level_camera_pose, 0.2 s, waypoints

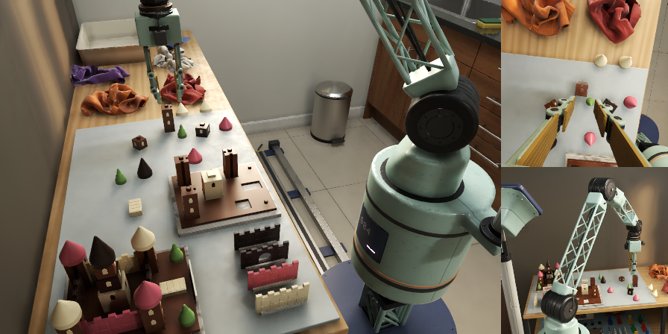R -254 522 1083, 1 100 -2, 97 -1 25, 47. Base. Camera 1454, 0 60 80, 100 0 0
R436630521501600498597499525047 B500500500

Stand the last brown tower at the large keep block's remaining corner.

R432633526500600500597500525047
